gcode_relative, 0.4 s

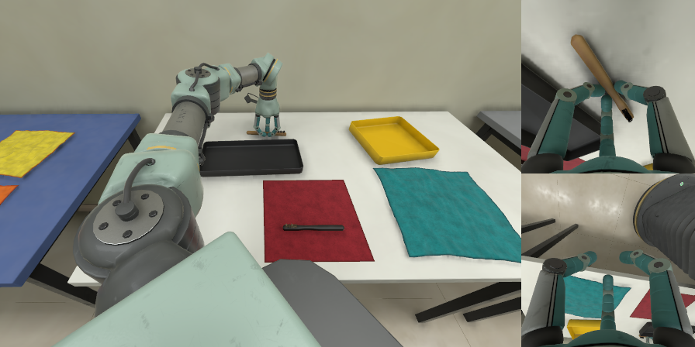R 471 -233 151, 0 0 -100, -57 82 0, 40, tips 0 -28 147, 24 14 146, -24 14 146. L 518 594 15, 0 0 -100, 68 73 0, 14, tips 0 19 146, 10 -9 144, -10 -9 143. Base. Head 52 46. Camera 75 64 502, 42 55 -72, 79 -61 0

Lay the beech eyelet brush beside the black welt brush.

T1 G91 G1 X0.1 Y0.4 Z0.1 A0.0 B0.0 C0.0 S39.9
T2 G91 G1 X0.6 Y-0.1 Z35.5 A0.0 B0.0 C0.0 S0.1
T2 M100 (index) 1.1 0.3 0.1
T2 M100 (middle) -1.2 0.3 0.1
